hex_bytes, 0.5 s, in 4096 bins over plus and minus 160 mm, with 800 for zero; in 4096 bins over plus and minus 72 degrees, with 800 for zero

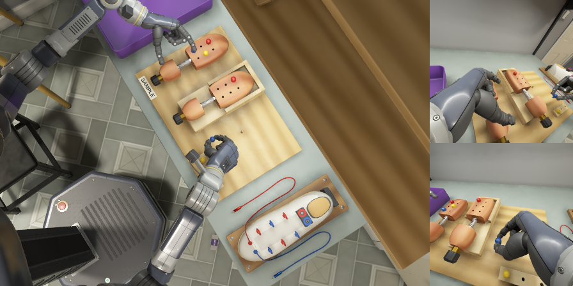R 12 1234 215, -31 78 54, 88 2 47, 5, tips 15 31 124, 16 57 126, 6 45 63, -10 42 56, -22 42 51. L -94 1193 461, 33 58 -75, -92 1 -40, 59, tips 15 4 125, 15 -97 125, 6 -44 74, -10 -40 66, -21 -39 60. Base. Camera 1329, 1 99 16, 100 -1 0

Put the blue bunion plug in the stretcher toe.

C3AB10A137CA7FB872FFF8198997BC82276E7AC80080080080080080080080080080080080080080080061F800800800800800800800800800800800800800800800800800800
